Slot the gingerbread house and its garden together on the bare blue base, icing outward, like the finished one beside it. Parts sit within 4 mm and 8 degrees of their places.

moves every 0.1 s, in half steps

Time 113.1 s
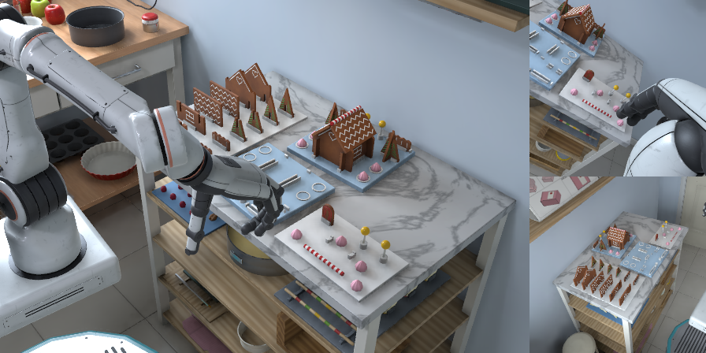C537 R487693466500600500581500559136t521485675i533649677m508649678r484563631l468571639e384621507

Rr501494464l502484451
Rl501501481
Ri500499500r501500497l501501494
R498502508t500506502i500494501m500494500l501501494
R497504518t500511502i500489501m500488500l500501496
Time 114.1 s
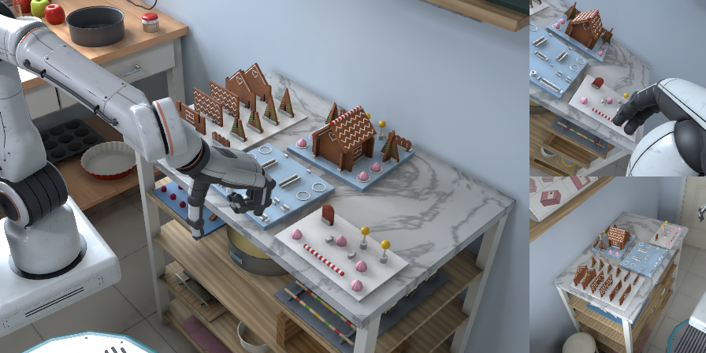C537 R485697479500600500580500559104t522503677i533629678m509627678r486557593l469555585e377621513

R486520575t500512500i500487500m500488500
R485520577500498498500t500511500i500488500m500488500
R485522577t500510500i500488500m500488500
R486522575502498500500t500510500i500488500m500488500
R488520573t500510500i500488500m500488500
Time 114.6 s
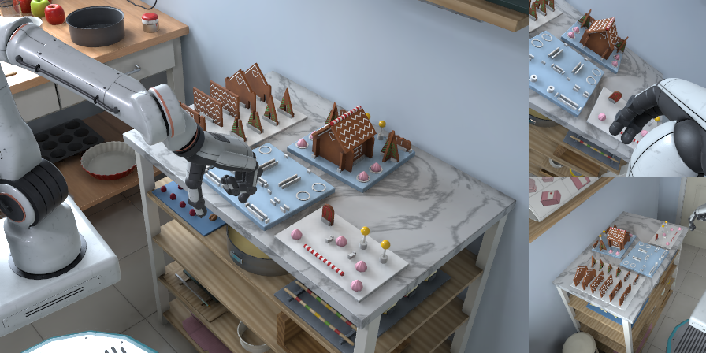C537 R481704500500600499579500561067t522520677i533610678m509608678r486557593l469555585e365623518

R488520573502498498500t500509500i500488500m500488500
R486522575502498498500t500510500i500488500m500488500
R486522575t500510500i500488500m500488500
R488520575502498500500t500510500i500488500m500494500
R488520575502496500500t500511500i500495500m500495500
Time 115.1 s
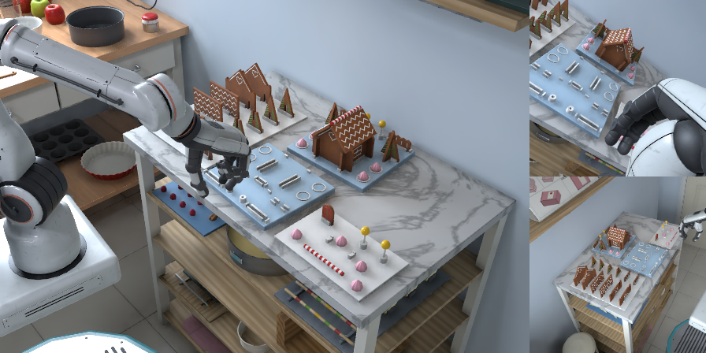C537 R477710520500600500579500562034t522535677i534591678m509591678r486557593l469555585e355625516

R487520569t500511500i500496500m500496500
R491514547t500508498i499495499m500493498r500500499l501500498
R496504520t500501500i500498500m500498500r500500501l501500500
R500498502502500498500t500503499i500498499m500499499r500500501
Rt501513497i500495498m500495498r500501498l500500498
